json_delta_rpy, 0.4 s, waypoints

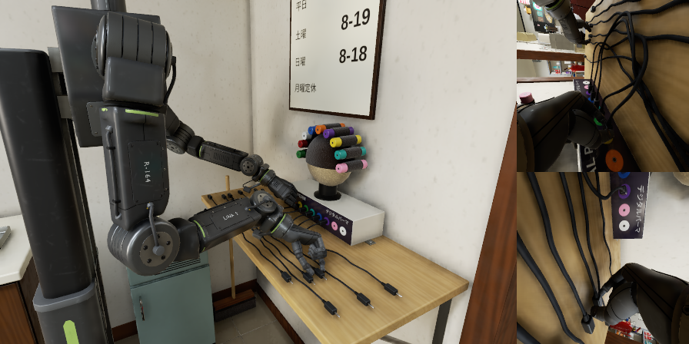R 430 -231 14, 0 -68 -73, 100 1 0, 10, tips 12 23 105, 13 55 106, 6 37 62, -8 34 56, -18 33 50. L 563 72 38, 68 -1 -74, 0 100 -1, 1, tips 14 -30 104, 13 -49 105, 6 -38 53, -9 -36 48, -18 -35 43. Base. Camera 43 -704 444, 43 86 -29, 89 -45 -2

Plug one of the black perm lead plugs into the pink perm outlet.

{"right": {"position": {"x": 0.8, "y": 0.0, "z": -0.4}, "rotation": {"roll": 0.1, "pitch": 0.0, "yaw": 0.4}, "thumb": {"thumb_x": 0.4, "thumb_y": 0.6, "thumb_z": 0.1}, "index": {"index_x": -0.1, "index_y": -0.1, "index_z": 0.0}, "middle": {"middle_x": 0.0, "middle_y": -0.1, "middle_z": 0.0}, "ring": {"ring_x": -0.1, "ring_y": 0.0, "ring_z": -0.5}, "little": {"little_x": 0.2, "little_y": 0.0, "little_z": 0.2}}, "left": {"position": {"x": 13.3, "y": 2.3, "z": 0.5}, "rotation": {"roll": 0.1, "pitch": -0.5, "yaw": -0.1}, "grip": 0.00, "thumb": {"thumb_x": 2.7, "thumb_y": -30.7, "thumb_z": -15.9}, "index": {"index_x": 6.5, "index_y": 29.3, "index_z": -16.7}, "middle": {"middle_x": 0.0, "middle_y": 0.0, "middle_z": -1.0}, "ring": {"ring_x": 0.3, "ring_y": 0.7, "ring_z": -1.0}, "little": {"little_x": 0.2, "little_y": 0.0, "little_z": 0.1}}, "base": {"forward": -0.3, "left": -0.6, "turn_left": 0.0}}
